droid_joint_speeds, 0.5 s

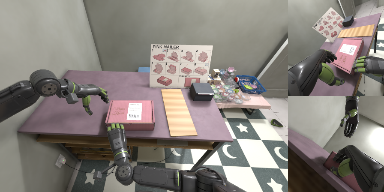R joints 27 1 -89 83 116 62 -83, 399 180 844, 72 31 -62, 57 25 78, 20, tips 15 29 125, 21 64 125, 4 65 125, -12 64 121, -27 67 109. L joints 56 67 -56 117 78 -58 11, 435 226 998, -1 -9 -100, -81 59 -4, 70, tips 15 -4 125, 21 -89 126, 4 -90 125, -13 -90 121, -28 -92 108. Torso joints 456. Base. Head 3 46. Camera 77 5 1430, 71 3 -71, 5 -100 0

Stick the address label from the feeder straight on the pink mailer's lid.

[-0.07, 0.04, -0.03, 0.12, -0.04, 0.06, -0.06, 0.79, 0.000, 0.000, 0.000, 0.000, 0.000, 0.000, 0.000, 0.000, 0.000, 0.000, 0.000, 0.000, 0.000, 0.000, 0.000, 0.00, 0.00, 0.00, 0.00, 0.00, 0.00, 0.00, 0.27, 0.000, 0.000, 0.000, 0.000, 0.000, 0.000, 0.000, 0.000, 0.000, 0.000, 0.000, 0.000, 0.000, 0.000, 0.000, 0.000, 0.000, 0.000, 0.000, 0.00, 0.00]
